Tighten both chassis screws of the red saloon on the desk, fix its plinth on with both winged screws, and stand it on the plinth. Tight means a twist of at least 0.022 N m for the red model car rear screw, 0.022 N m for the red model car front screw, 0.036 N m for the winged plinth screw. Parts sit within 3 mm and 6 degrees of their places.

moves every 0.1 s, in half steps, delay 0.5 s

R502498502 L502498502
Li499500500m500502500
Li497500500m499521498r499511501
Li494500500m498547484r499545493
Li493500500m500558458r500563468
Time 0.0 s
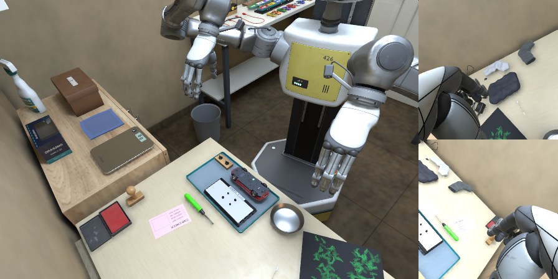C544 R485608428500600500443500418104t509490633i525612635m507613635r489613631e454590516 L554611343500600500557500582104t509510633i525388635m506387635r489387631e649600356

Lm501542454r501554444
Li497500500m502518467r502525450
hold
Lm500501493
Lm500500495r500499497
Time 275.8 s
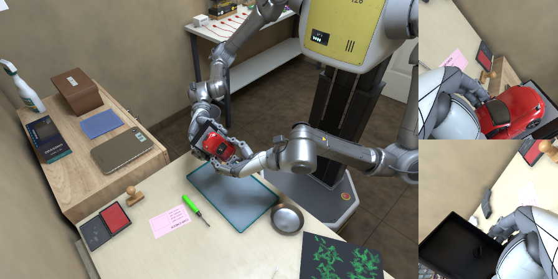C544 R488638392561498421432550446082t511502634i525600636m506601635r488601631e502636530 L495639386435501576566450556051t513482634i525415635m507415635r489457567e630651373

Lt503463489
Rt500501500i500501500m500501500r500501500 Lt503463489r500499499
Rt500499500m500501500r500501500 Lt503463489r500498499
Rt499496500i500504500m500505500r500505500 Lt503463489
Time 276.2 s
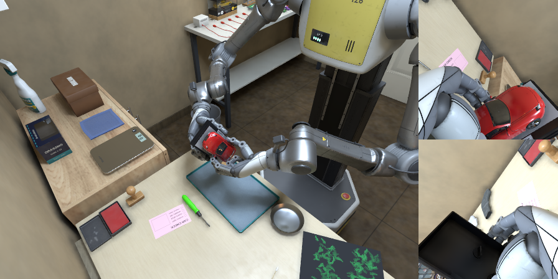C544 R488638392561498421432550446083t511502634i525601636m506601635r488602631e502636530 L495639386435501576566450556051t513482634i525415635m506416635r489456563e630651373

Rt499492500i500508500m500508500r500506500 Lt502463489
Rt499495500m500505500 Lt502463489
Ri500501500m500501500 Lt502463489
R494500511i500497500 Lt502463489
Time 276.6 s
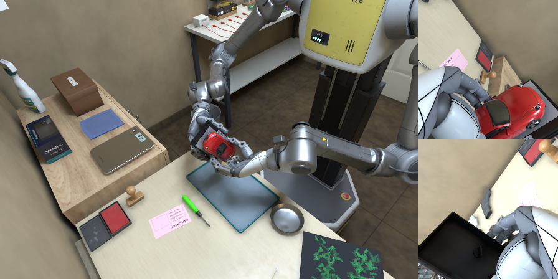C544 R488638392561497421432550446087t510500634i525603635m506603635r488603631e502636530 L495639386435501576566450556051t513482634i525415635m506416635r489454560e630651373

R478500533 Lt502463489
R465500551502494510500 Lt502463489
R458500559505482526500 Lt502463489
R459500554508472541500 L509498492493502497500t502463489
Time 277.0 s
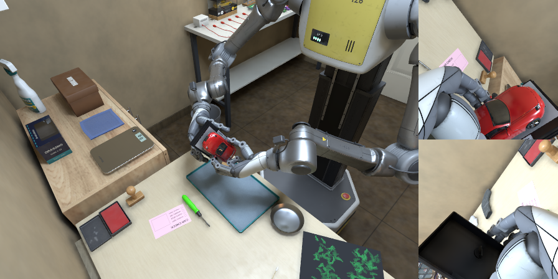C544 R488638392561497421433550446101t509493634i525611635m506610635r488609631e502636530 L495639385435501576566450556051t513482634i525415635m506416635r489453560e630651372

R467500543510466553500 L520498476484504493500t502463489
R479498530513462559500 L528498466475508488500t502463489
R488498525513462561500 L529500468467512486500t501463489
R490498524513460561500 L520506478458514481500t501463489
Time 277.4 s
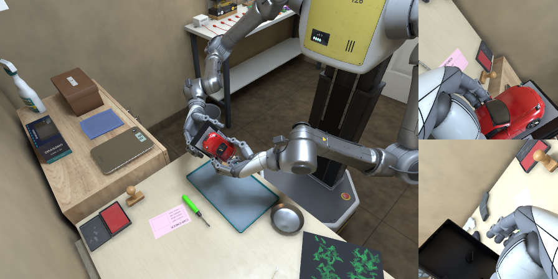C544 R483638399564501423432547444098t509494634i525608635m506609635r488609631e497630536 L495639386435501576566450556051t513482634i525415635m506416635r489453560e630651372

R491500526513460561500 L512512488453514478500t501463489i499520496
R489500527513462561500 L507514495451514479500t501463489
R491502526511462561500 L504516499451516479500t501463489e464456450
R495500525511462559500 L502516502451516477500t501463489
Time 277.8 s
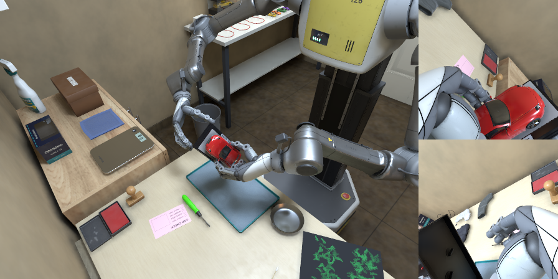C544 R477641409574536444434524428098t509494634i525608635m506609635r488609631e481606540 L499640380440518578565454561051t513482634i525415635m506416635r489453560e632646363

R496502523513462559500 L502516502451516477500t501463489
R495502525513462559500 L501516504449516479500t501463489
R497504525513462559500 L501518506451514479500t501463489
R497504525511464557500 L499520508451514479500t501463489
